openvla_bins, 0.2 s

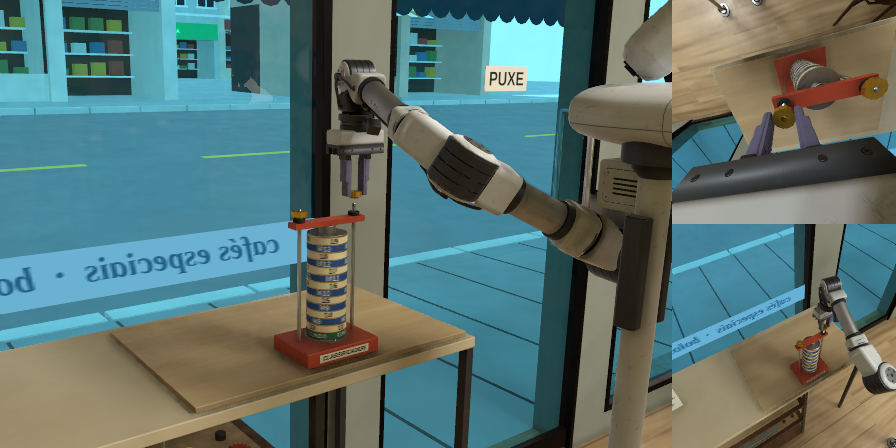R 37 -70 1442, -1 98 21, -81 11 -57, 29. Base. Camera 583, 1 -98 -21

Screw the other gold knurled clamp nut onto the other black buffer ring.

127 131 129 128 128 128 0 128 128 128
